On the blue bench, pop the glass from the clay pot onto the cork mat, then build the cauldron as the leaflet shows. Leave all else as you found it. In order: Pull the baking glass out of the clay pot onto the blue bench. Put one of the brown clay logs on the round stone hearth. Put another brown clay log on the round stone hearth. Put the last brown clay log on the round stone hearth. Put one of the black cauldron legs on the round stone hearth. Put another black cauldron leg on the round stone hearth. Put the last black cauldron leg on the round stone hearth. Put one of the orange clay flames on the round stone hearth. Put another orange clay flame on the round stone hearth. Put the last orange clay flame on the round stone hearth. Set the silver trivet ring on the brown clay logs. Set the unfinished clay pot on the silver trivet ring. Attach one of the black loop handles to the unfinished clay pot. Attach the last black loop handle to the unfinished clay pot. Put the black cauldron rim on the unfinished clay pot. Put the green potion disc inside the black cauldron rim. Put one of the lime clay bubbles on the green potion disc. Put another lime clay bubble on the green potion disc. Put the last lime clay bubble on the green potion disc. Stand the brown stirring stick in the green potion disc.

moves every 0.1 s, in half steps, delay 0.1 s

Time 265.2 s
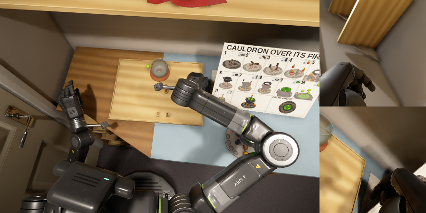C568 R521698343523597496528497596016t515525624i516568626m507544574r490540566l479539560e569653276 L399694346475524594509597477022t515479624i515428625m507457574r490460566l478461560e377757245

R407508567498488489500
R407508567498488489500
R407508567498488489500e399492561
R408508569498488489500
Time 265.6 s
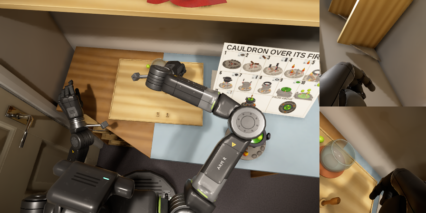C568 R502701358531595496519498598016t515525624i516568626m507544574r490540566l479539560e549651293 L398694346475524594509597477022t515479624i515428625m507457574r490460566l478461560e377757246

R410508568498488489500
R410510568499488491500
R408508569499488491500
R412510567499490491500
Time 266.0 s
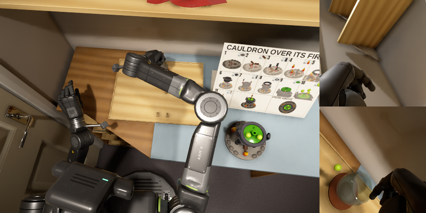C568 R480703375540592497510499600016t515525624i516568626m507544574r490540566l479539560e519653306 L398694346475524594509597477022t515479624i515428625m507457574r490460566l478461560e377756245

R418520566500490493500
R430532563500492493500
R467550547501492495500e428568511
R502564527501494495500e483570510
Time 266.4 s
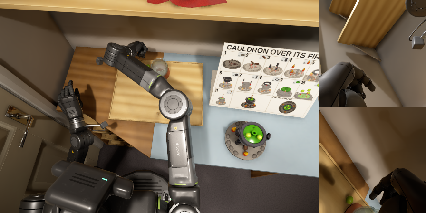C568 R463709389545589498503500600016t515525624i516568626m507544574r490540566l479539560e496664309 L398694346475524594509597477022t515479624i515428625m507457574r490460566l478461560e377756245

R523558512501496497500e515558510
R523536503e519536505
R513516499502498499500e513522502
hold
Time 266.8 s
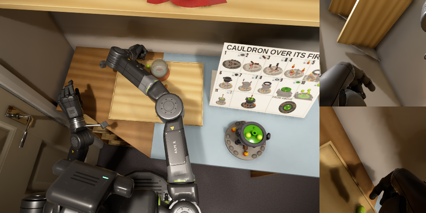C568 R467720392547588499501500600016t515525624i516568626m507544574r490540566l479539560e499673310 L398694346475524594509597477022t515479624i515428625m507457574r490460566l478461560e377756245

hold
hold
hold
hold
R502496496
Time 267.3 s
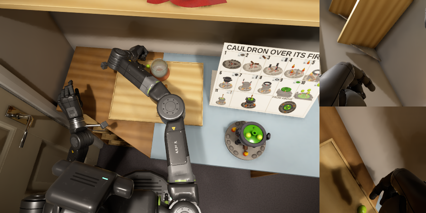C568 R467720392547588500500500600016t515525624i516568626m507544574r490540566l479539560e499673310 L398694346475524594509597477022t515479624i515428625m507457574r490460566l478461560e377756245

R506496494
hold
hold
hold
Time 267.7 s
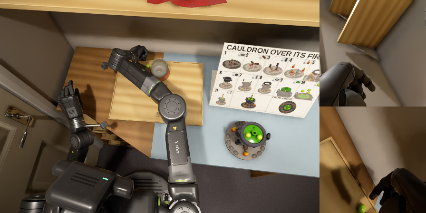C568 R467720391547588500500500600016t515525624i516568626m507544574r490540566l479539560e500673310 L398694346475524594509597477022t515479624i515428625m507457574r490460566l478461560e377756245

R511516498
R518532499
R520532498
R513518499
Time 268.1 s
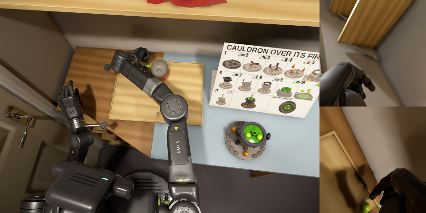C568 R470724391547588500500500600016t515525624i516568626m507544574r490540566l479539560e502675311 L398694346475524594509597477022t515479624i515428625m507457574r490460566l478461560e377756245

R508508498
hold
hold
R501498497t500502500i499497500
Rt500504500i500495500
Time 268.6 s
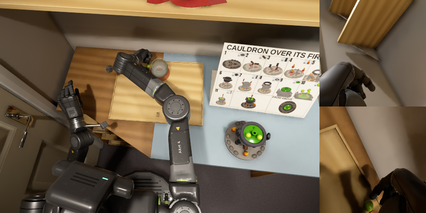C568 R471726391547588500500500600016t515525624i516568626m507544574r490540566l479539560e504676311 L398694346475524594509597477022t515479624i515428625m507457574r490460566l478461560e377756245

Ri500494500
R502498499t500504500i501494500
Rt500503500i500494500
Rt500501500
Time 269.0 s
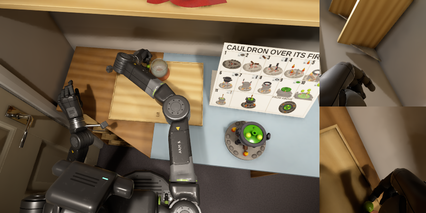C568 R471727391547588500500500600008t515529624i516562626m507544574r490540566l479539560e504677311 L398694346475524594509597477022t515479624i515428625m507457574r490460566l478461560e377756245

Rt500503499i500495498
Rt501508498i502492497m500500497r500501498l500500498
Rt501512497i502490496r500500497
Rm500500497r500500497l501500497
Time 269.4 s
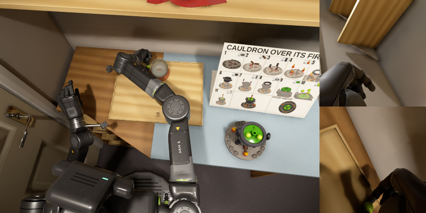C568 R471727392547588500500500600008t515529624i516559625m507544574r490540565l479539559e504677311 L398694346475524594509597477022t515479624i515428625m507457574r490460566l478461560e377756245

Rt501512497i501490497m500500497r500500497
Rm500500497r500500497l501501497
Rm500500497r500500497
R501496497
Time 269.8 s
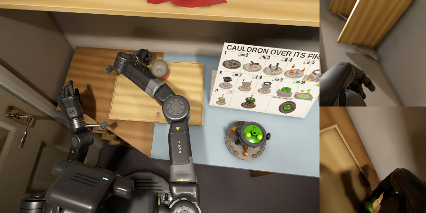C568 R471727391547588500500500600007t515530624i516560625m507544569r490540561l479540555e504677311 L398694346475524594509597477022t515479624i515428625m507457574r490460566l478461560e377756245

R501488497m500500497r500501497l500500498
R502474499
R503444498500496500500m500500497l500500498
R504416495500490500500
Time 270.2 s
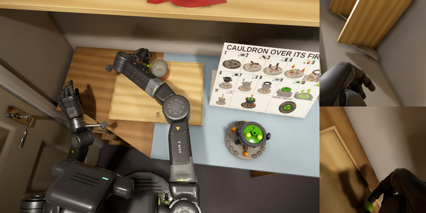C568 R471724392547588500500500600007t515530624i516560625m507544566r490541558l479540553e504675311 L398694346475524594509597477022t515479624i515428625m507457574r490460566l478461560e377756245

R508396491500486500500m500500497r500501499l500501499e528442496
R514390485500484500500
R529396474500482500500
R544410463498482501500t502511497m500501500r499501499l500501499
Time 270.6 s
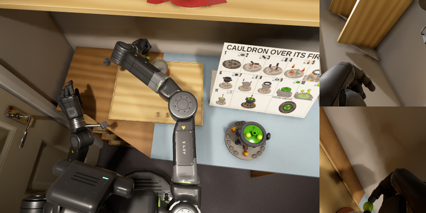C568 R473702390547588505489500599007t515530624i516560625m507544563r490542557l478541552e513662309 L398694346475524594509597477022t515479624i515428625m507457574r490460566l478461560e377757245

R564444447498482501500
R580478435500480500500e628488465
R590498427500478500500
R590502427498478501500
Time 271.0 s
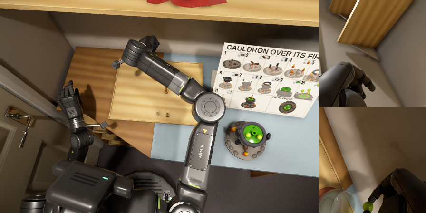C568 R487692378546588512475499597007t516531624i516560625m507545563r490542556l478542551e538659302 L398694346475524594509597477022t515479624i515428625m507457574r490460566l478461560e377756245

R589506426498478501500
R587506427498478501500
R589504426497476499500
R590502427497476499500e599516408
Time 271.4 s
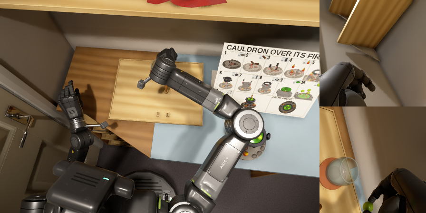C568 R505693363543588520459499591007t516531624i516560625m507545563r490542556l478542551e563663287 L398694346475524594509597477022t515479624i515428625m507457574r490460566l478461560e377756245

R588504428498476501500
R587504427498476501500
R587504427497476499500
R585502428497478499500
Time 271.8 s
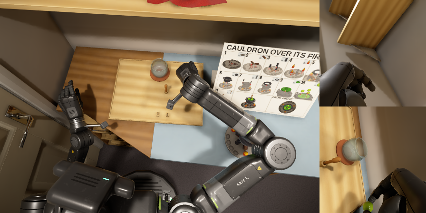C568 R522694350539588526445500584007t516531624i516560625m507545563r490542556l478542551e576666271 L399694346475524594509597477022t515479624i515428625m507457574r490460566l478461560e377756245

R586504429498478501500
R586502429500478500500
R585500428500478500500
R585500428498478501500
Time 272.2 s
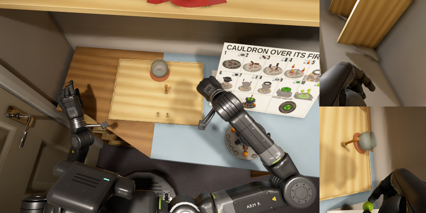C568 R540695335534588532432500573007t516531624i516560625m507545563r490542556l478542551e587673245 L399694346475524594509597477022t515479624i515428625m507457574r490460566l478461560e377756245

R586502429498480501500
R587502431499480498500
R586502429499482498500e495530411
R583502431498482501500t500511497e489530425
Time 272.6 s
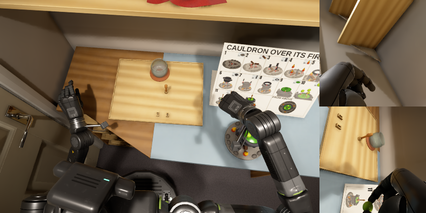C568 R561695318528588538420500560007t516531624i516560625m507545563r490542556l478542551e588680217 L399694346475524594509597477022t515479624i515428625m507457574r490460566l478461560e377756245

R578504439498486501500e487526438
R567506448499488498500
R545508462499492498500
R530510476499494498500
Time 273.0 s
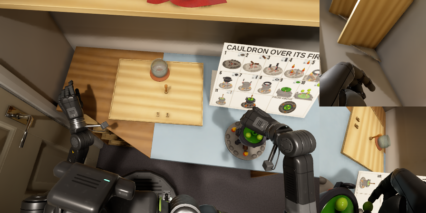C568 R575696306524588540415499553007t515531624i516560625m507545563r490542556l478542551e586684208 L399694346475524594509597477022t515479624i515428625m507457574r490460566l478461560e377756245

R515508489
hold
hold
hold
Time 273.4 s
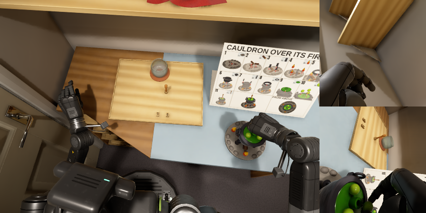C568 R579698303524588541414500550007t515531624i516560625m507545563r490542556l478542551e585685205 L399694346475524594509597477022t515479624i515428625m507457574r490460566l478461560e377756245

hold
hold
R495498503
hold
hold
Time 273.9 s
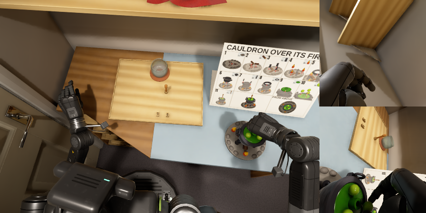C568 R579698304524588540414500551007t515531624i516560625m507545563r490542556l478542551e585685205 L399694346475524594509597477022t515479624i515428625m507457574r490460566l478461560e377756245

hold
R497500502502500499500
R496502500505500497500
R497506499508500493500
R500506500
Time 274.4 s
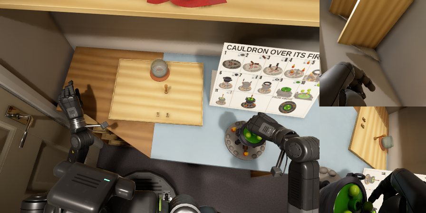C568 R578699304525587543414500551007t515531624i516560625m507545563r490542556l478542551e584685203 L399694346475524594509597477022t515479624i515428625m507457574r490460566l478461560e377756245

R498506501
R498506501
R498506501
R498504501
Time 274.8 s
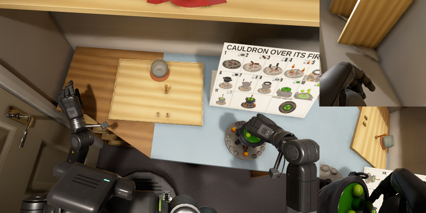C568 R579700304526586544414501551007t515531624i516560625m507545563r490542556l478542551e584686202 L399694346475524594509597477022t515479624i515428625m507457574r490460566l478461560e377756245

Rt500507498i501493498
R498500501t500502500i500498500
Rt500499500i500501500
Rt500499500i500501500
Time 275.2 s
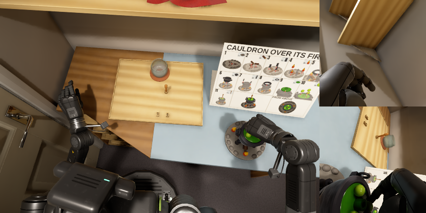C568 R579701304526586544414501551008t515530624i515561626m507545563r490542556l478542551e584686202 L399694346475524594509597477022t515479624i515428625m507457574r490460566l478461560e377756245

Rt500498500i500502500
Rt500498500i500502500
Rt500495500i499507500m500500502r500499502l500499501
Rt500496500m500497504r501497503l501497503
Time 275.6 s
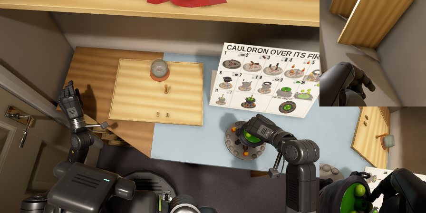C568 R579701304526586544414501551012t515527624i515563626m507545563r490542556l478542551e584686202 L399694346475524594509597477022t515479624i515428625m507457574r490460566l478461560e377756245

Rt501499500m500499504r500499506l501498505
Ri500504500m499499507r500499504
Rl500500502
Ri500501499m500500505r500500502l500500502
